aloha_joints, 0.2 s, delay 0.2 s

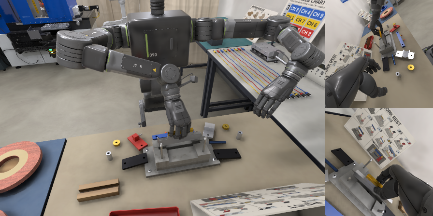R joints 103 18 -112 110 56 -66 90, 450 6 138, 0 -4 -100, 97 23 -1, 5, tips 15 35 124, 21 57 126, 5 55 126, -12 53 122, -28 52 109. L joints 98 74 -99 95 122 -65 -56, 433 339 187, 0 -1 -100, -34 94 -1, 57, tips 15 -11 125, 21 -83 126, 4 -83 126, -13 -83 122, -28 -85 110. Torso joints 377. Base. Camera 895 -127 638, -77 11 -63, 17 98 -3
[1.713, 1.287, -1.730, 1.657, 2.137, -1.140, -0.976, 0.59, 0.015, -0.011, 0.125, 0.021, -0.083, 0.126, 0.004, -0.083, 0.126, -0.013, -0.083, 0.122, -0.028, -0.085, 0.110, 1.797, 0.321, -1.959, 1.922, 0.981, -1.158, 1.571, 0.06, 0.015, 0.035, 0.124, 0.021, 0.057, 0.126, 0.005, 0.055, 0.126, -0.012, 0.053, 0.122, -0.028, 0.052, 0.109, 0.377, 0.000, 0.000, 0.000]

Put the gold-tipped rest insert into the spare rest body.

[1.713, 1.287, -1.730, 1.658, 2.137, -1.139, -0.976, 0.59, 0.015, -0.010, 0.125, 0.021, -0.083, 0.126, 0.004, -0.083, 0.126, -0.013, -0.083, 0.122, -0.027, -0.085, 0.110, 1.788, 0.321, -1.962, 1.921, 0.969, -1.157, 1.575, 0.00, 0.015, 0.060, 0.114, 0.020, 0.042, 0.120, 0.005, 0.048, 0.122, -0.012, 0.049, 0.120, -0.028, 0.052, 0.109, 0.377, 0.000, 0.000, 0.000]
